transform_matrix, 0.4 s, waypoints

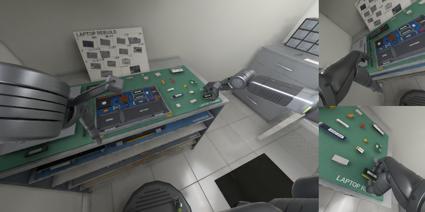R 542 -414 11, 0 0 -100, 99 11 0, 14, tips 17 26 106, 18 66 108, 6 44 68, -9 40 60, -21 40 55. L 341 140 172, 1 0 -100, -91 -42 -1, 96, tips 15 12 123, 21 -106 124, 4 -106 125, -13 -107 122, -28 -104 102. Base. Head -11 41. Camera 134 -18 456, 65 -15 -75, -20 -98 2
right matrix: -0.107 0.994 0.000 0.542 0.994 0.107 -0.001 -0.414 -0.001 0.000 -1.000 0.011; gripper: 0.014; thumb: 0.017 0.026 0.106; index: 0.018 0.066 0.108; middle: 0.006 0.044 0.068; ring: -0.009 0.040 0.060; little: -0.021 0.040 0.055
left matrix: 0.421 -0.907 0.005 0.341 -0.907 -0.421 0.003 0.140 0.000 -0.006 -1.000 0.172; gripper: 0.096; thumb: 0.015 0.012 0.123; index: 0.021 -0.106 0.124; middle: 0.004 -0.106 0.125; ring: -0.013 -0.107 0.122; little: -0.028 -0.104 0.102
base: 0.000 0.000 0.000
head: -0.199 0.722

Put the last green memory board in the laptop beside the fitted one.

right matrix: -0.107 0.994 0.000 0.543 0.994 0.107 -0.001 -0.409 -0.001 0.000 -1.000 0.026; gripper: 0.000; thumb: 0.018 0.029 0.105; index: 0.018 0.062 0.106; middle: 0.006 0.044 0.065; ring: -0.010 0.041 0.058; little: -0.021 0.041 0.052
left matrix: 0.421 -0.907 0.006 0.341 -0.907 -0.421 0.001 0.140 0.001 -0.006 -1.000 0.172
